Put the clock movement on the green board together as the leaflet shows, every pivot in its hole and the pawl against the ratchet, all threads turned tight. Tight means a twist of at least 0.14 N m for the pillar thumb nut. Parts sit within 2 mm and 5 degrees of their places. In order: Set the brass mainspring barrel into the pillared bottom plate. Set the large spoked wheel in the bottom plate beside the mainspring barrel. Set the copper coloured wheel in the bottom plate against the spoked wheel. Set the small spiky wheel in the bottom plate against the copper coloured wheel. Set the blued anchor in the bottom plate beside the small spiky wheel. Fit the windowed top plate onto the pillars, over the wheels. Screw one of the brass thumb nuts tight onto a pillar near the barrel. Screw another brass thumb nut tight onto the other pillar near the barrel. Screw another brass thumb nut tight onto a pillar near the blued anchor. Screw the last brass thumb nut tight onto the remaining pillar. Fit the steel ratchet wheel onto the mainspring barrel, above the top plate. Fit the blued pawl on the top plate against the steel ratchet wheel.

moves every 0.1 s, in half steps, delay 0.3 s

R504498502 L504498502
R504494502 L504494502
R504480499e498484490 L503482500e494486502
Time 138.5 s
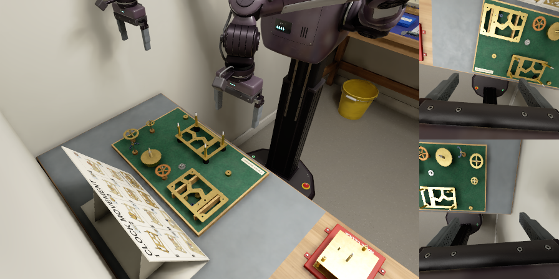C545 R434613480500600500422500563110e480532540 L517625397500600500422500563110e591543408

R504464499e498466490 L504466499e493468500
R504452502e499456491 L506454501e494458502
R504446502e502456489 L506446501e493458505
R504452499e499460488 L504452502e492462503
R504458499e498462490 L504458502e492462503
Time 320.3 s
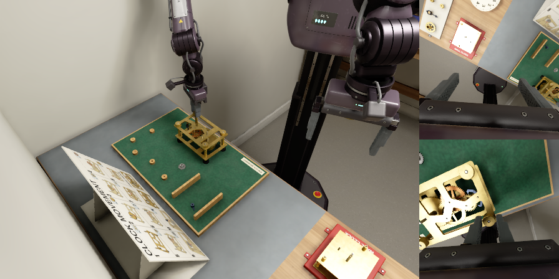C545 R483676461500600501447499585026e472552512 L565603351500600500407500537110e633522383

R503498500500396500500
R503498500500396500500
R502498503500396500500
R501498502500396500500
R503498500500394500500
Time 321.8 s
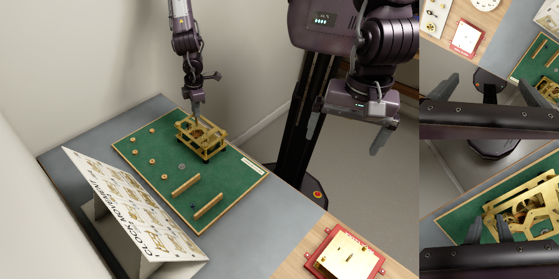C545 R483675461500600500543501410026e471550509 L565603351500600500407500537110e633522383

R501498502500394500500
R503498500500396500500
R503498500500396500500
R504498502500394500500
R502498503500394500500
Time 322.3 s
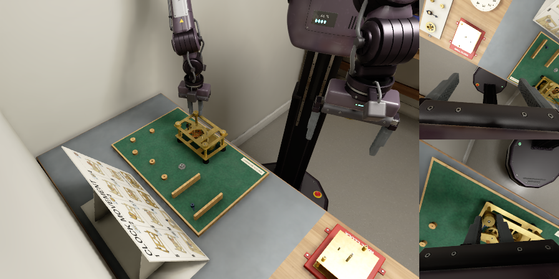C545 R483675461500600500599500488026e471548508 L565603351500600500407500537110e633522383

R502498503501396502500e498496487
R503498500501396502500
R503498500502398499500
R501498502500432500500
R501498502500474500500
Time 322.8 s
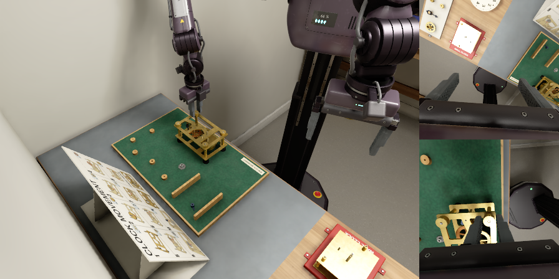C545 R483675461499600500570500571026e471546505 L565603351500600500407500537110e633522383

hold
hold
R502498503500500500474
hold
hold
hold
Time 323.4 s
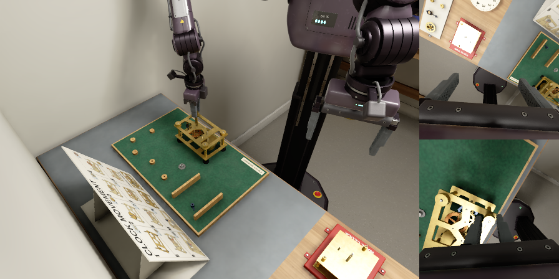C545 R483675461500600501526500597026e471545503 L565603351500600500407500537110e633522384

R503498500498504501500
R503498500498538501500
R503498500500580500500
R503498500500600500500
R503498500498604501500
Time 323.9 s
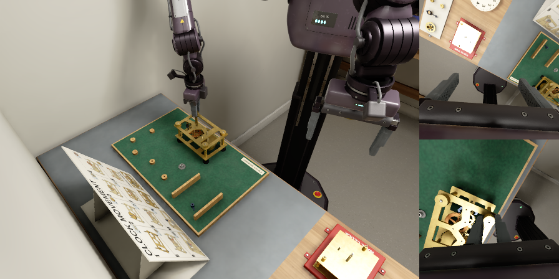C545 R483675461500600500531500595020e471545503 L565603351500600500407500537110e633522384

R503498500498606501500
R503498500498606501500
R503498500498604501500
R503498500498604501500
R503498500498606501500
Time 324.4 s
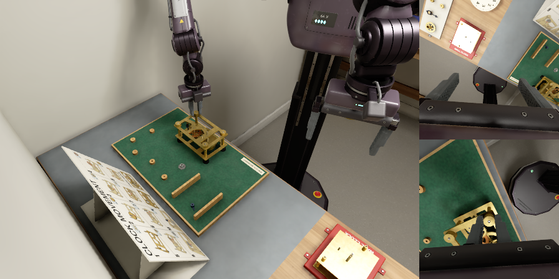C545 R483675461500600501596500529020e471547506 L565603351500600500407500537110e633522384

R503498500498606501500
R503498500498606501500
R503498500500606500500
R503498500500604500500
R503498500498604501500
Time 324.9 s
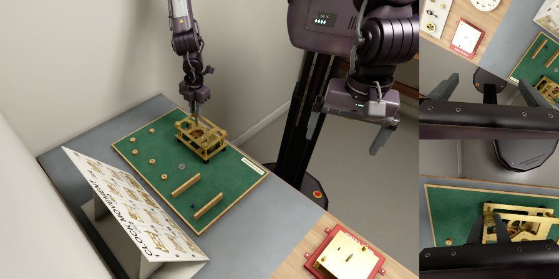C545 R483675461500600500575500434020e471549509 L565603351500600500407500537110e633522384

R503498500498606501500
R503498500500606500500
R503498500500606500500
R504498502498606501500
R504498502498606501500
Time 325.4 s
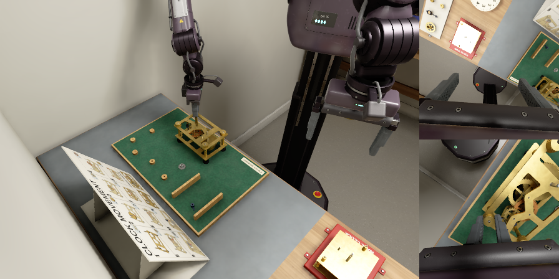C545 R483675461500600500494500400020e472550510 L565603351500600500407500537110e633522384

R503498500500604500500
R503498500500604500500
R503498500498606501500
R503498500498606501500
R504498502498606501500
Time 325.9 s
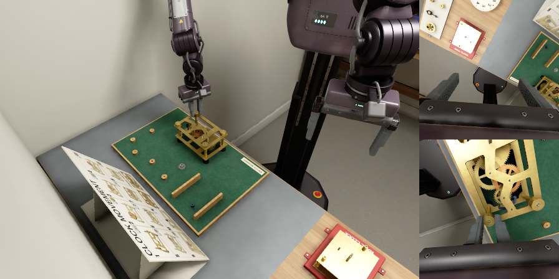C545 R483676461500600501408500462020e472551511 L565603351500600500407500537110e633522383

R504498502498606501500
R504498502498604501500
R504498502500604500500
R504496502500602500500
R504496502500570500500
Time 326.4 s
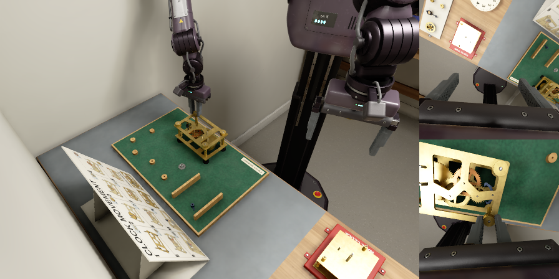C545 R483676461499600500419499559020e472552512 L565603351500600500407500537110e633522384

R503496500500528500500
hold
hold
hold
hold
